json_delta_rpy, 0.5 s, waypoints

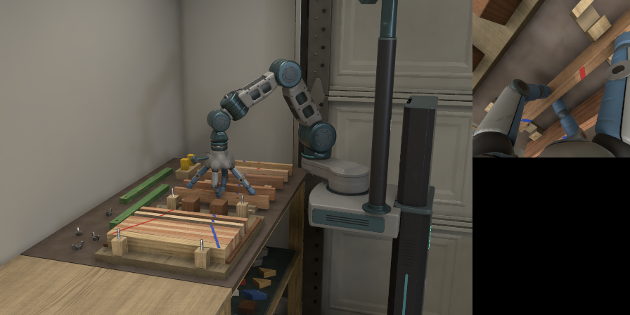R 489 153 52, 0 0 -100, 7 -100 0, 9, tips 0 -14 156, 121 0 141, 0 14 157, -120 0 142. Base. Camera -253 1741 679, 38 -88 -27, -92 -39 -1

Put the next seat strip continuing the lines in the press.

{"arm": {"position": {"x": 1.2, "y": 0.1, "z": 53.8}, "grip": 0.00, "thumb": {"thumb_x": 0.0, "thumb_y": 24.2, "thumb_z": -15.1}, "index": {"index_x": -8.1, "index_y": 0.0, "index_z": 5.8}, "middle": {"middle_x": 0.0, "middle_y": -36.7, "middle_z": -28.8}, "ring": {"ring_x": 7.7, "ring_y": 0.0, "ring_z": 5.4}}}
